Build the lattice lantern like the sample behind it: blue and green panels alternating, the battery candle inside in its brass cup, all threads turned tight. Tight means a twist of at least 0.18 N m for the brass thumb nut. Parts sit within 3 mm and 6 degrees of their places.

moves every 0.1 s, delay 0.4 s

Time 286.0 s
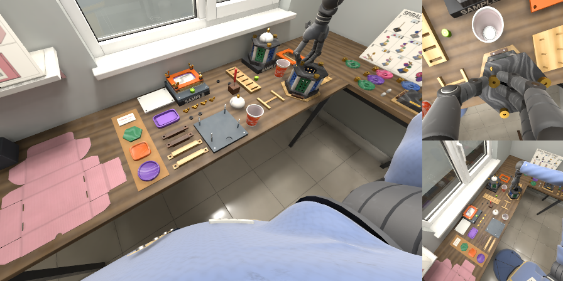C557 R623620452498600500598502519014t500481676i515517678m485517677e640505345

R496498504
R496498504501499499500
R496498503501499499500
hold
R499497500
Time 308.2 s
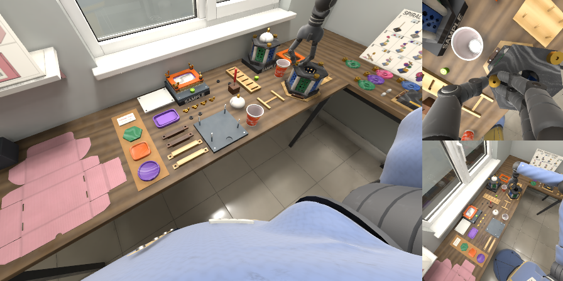C557 R620624457499600500586501449014t500482676i515519678m485517677e636510350

R500499498500549500500
R500499497500549500500
R499499497500550500500e499511504
R499499497500550500500
R499499497500549500500
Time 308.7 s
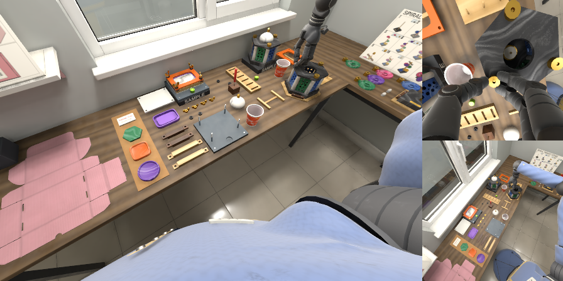C557 R621624458499600500508501400012t500482676i515518678m485516677e639516350

R499499496500549500500
R499499496500550500500
R498499496500549501500t500510496i500495498m500497499e498509504
R498499496500548501500
R497499496500547500500
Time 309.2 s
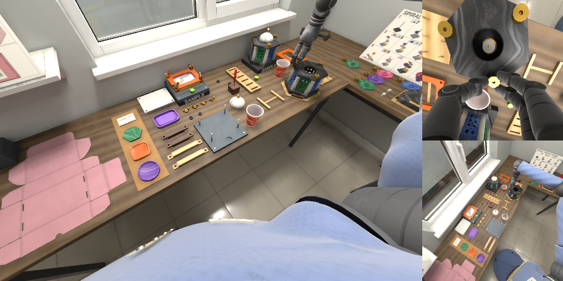C557 R622624458500600501424500435012t500481677i515517677m485515677e641522350

R497499496500547500500e496506505
R497499497500547501500e495502505
R496499497500548501500e496501503
R496499497500547500500e496503503
R496499497500547500500e496504504
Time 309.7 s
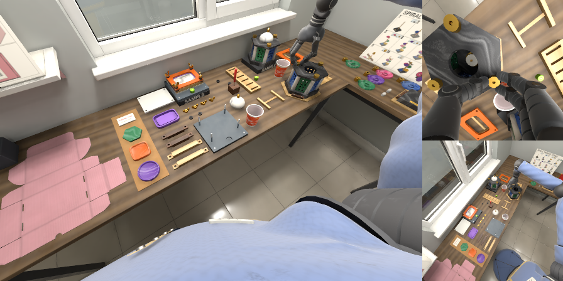C557 R622624457500600501402500521012t500481676i515517677m485516677e642526350

R496499498500547501500e496504504
R496499498500547501500e496504504
R496499498500547500500e496503503
R496499499500547500500e495503504
R496499499500547500500e495503504
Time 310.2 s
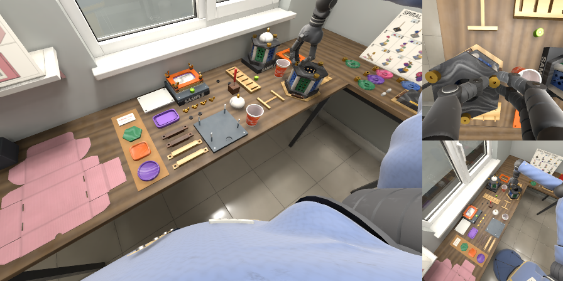C557 R622624456500600501456500590012t500482676i515518677m485517677e642525350

R496499500500547500500e495504504
R497499500501546500500e496503504
R497499500501532500500
R498499499500514501500
hold
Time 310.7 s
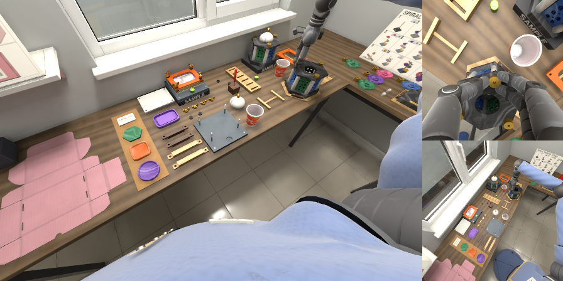C557 R621624456500600500543500590012t500483676i515518677m485517677e642525350

hold
R498499500500496500500t500505498i500495498m500497499e494499504
R498499500501491500500t500501500i500499500m500499500e493493505
R499499500501476499500t500499500i500501500m500501500e493491504
R499499499500461500500t500498500i500503500m500503500
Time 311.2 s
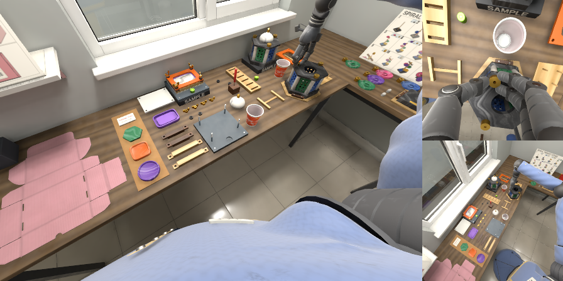C557 R621624456499600500580500560012t500483676i515519678m485517677e642526350

R499499499500454500500t500497500i500504500m500504500e493493504
R499499500500450500500t500496500i500504500m500505500
R499498499500449500500i500502500
R500498499500450500500t500497500e493493503
R501498499501451500500
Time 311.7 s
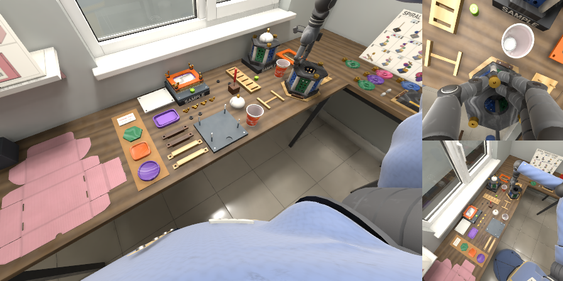C557 R621624457500600500556500583016t500481676i515520678m485518677e641522350

R501498498501454499500
R500498498500457499500t500499500
R500498499500458500500
R499498500500455500500
R500498500500452499500
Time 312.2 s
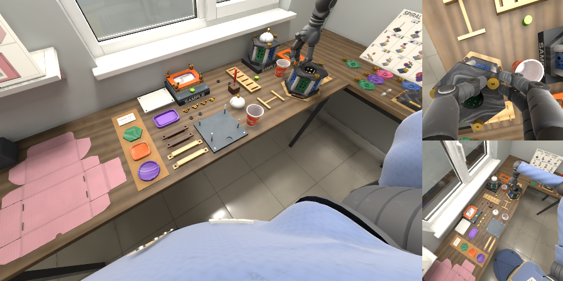C557 R621624457499600500466499594024t500476676i515523678m485523677e640516350

R499498500500451499500e488490505
R499498499500451500500
R499497499500450500500
R500498499500449499500t500499500m500501500e488491505
R499497500500449499500i500501500
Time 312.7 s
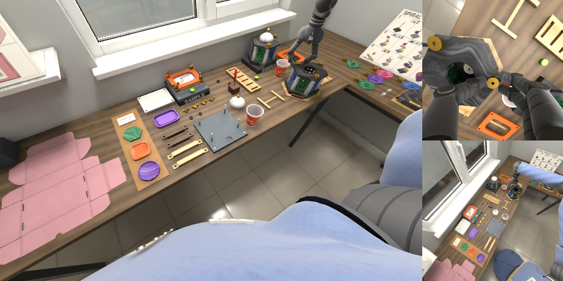C557 R621624457500600500407500536025t500476676i515523678m485523677e638513350

R499497500500450500500m500501501
R498497500500451500500
R499498499500452500500
R499499498500453500500t500500501
R499499498500453500500
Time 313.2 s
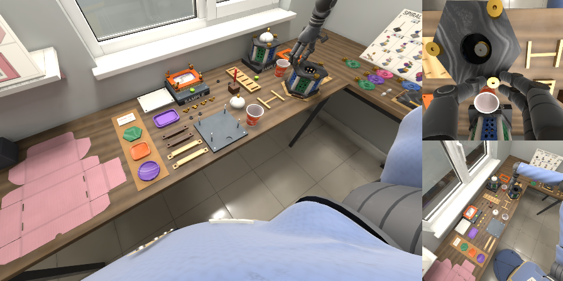C557 R621624457500600500416500445025t500475676i515523678m485523677e633505350

R499498499500453500500
R498498499500452499500
R498498498500452499500
R498498498500452500500
R499498498500453500500
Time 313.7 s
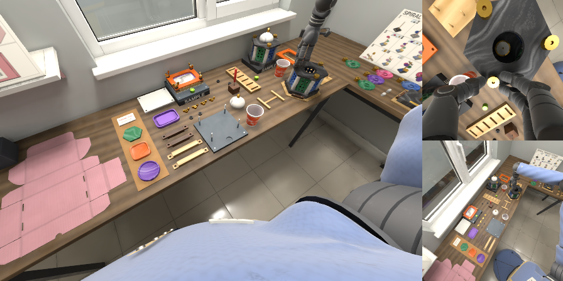C557 R621624457499600500492500400027t500475677i515524678m485524678e632503350

R499498498500453500500
R499498498500452500500
R499498498500452500500
R499498497500455500500
R499498498500471500500
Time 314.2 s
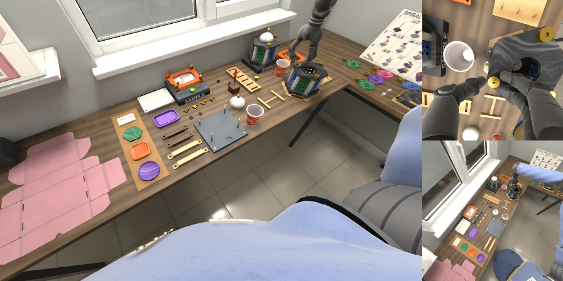C557 R621624457500600500574500432027t500475677i515524678m485524678e632503350

R499498498500489500500
hold
hold
R499498499t500504500i500498501m500496500e499510505
R499498499500502499500t500506500i500496501m500494500e501512504
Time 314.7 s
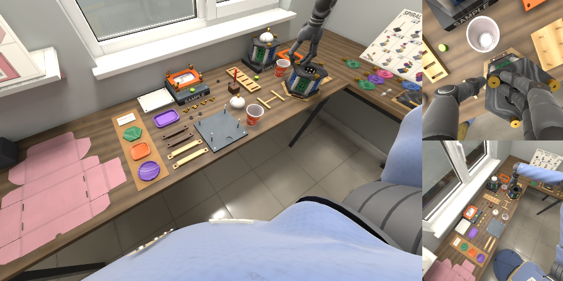C557 R620624457499600500600501502027t500475677i515524678m485524678e632503350

Rt500506500
R498498499500502500500t500506500i500494500m500494500
R498497499500504500500t500501500i500494500m500494500
R499498499500510500500t500500499i500497499m500499499
R499498499501527500500t500505498i500496498m500496498
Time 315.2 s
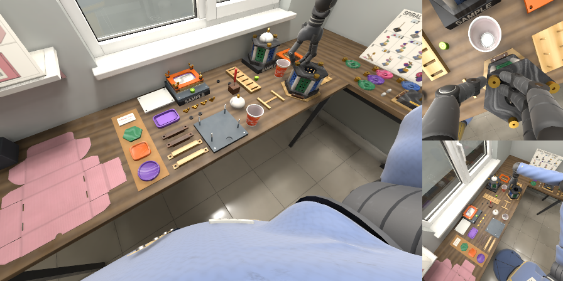C557 R620624457499600500600500506024t500477677i515524678m485523678e633504350

R499498499501543500500t500510496i500495497m500494497
R499498500500550501500t500512496i500493497m500491497
R499498500500551501500i500492497
R499498499500551500500e500516505
R500498498500550500500
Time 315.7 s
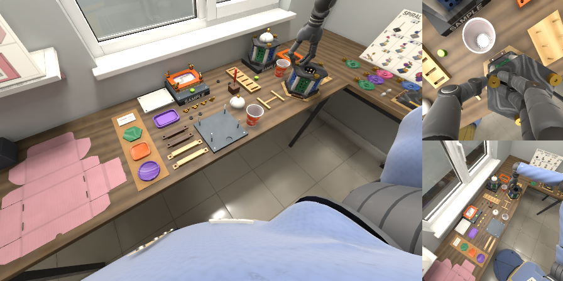C557 R620624457500600501599500484016t500480677i515519679m485518678e635507350

R500498498500550500500
R500498498500550500500
R499498498500549500500e499512504
R499498498500549500500
R499498497500550500500
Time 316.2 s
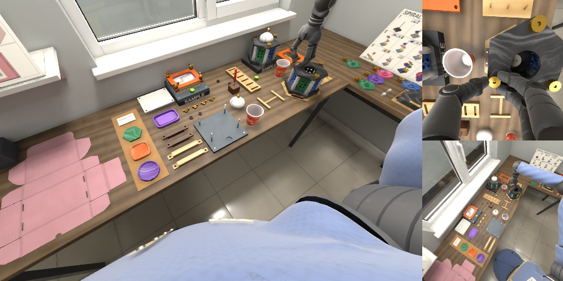C557 R621624458500600500544501410013t500482677i515518678m485517678e637514350

R499498497500550500500
R499498497500549500500e498511504
R499498497500549500500
R498498496500548500500
R498498496500548501500
